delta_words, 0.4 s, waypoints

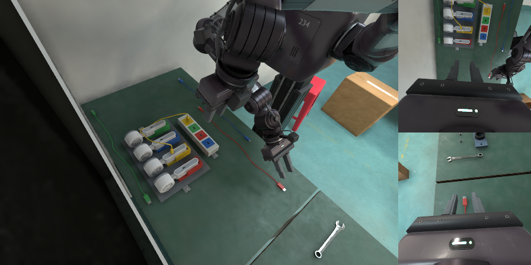R 360 632 329, 45 67 -59, -80 0 -60, 34. L 57 331 315, -13 98 17, 79 0 61, 25. Base. Camera 734, 6 79 61, 100 -7 0

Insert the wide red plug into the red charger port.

R right 5 down 2 near 4 tipaway 0 L right 5 down 1 near 6 tipaway 0 B500501501
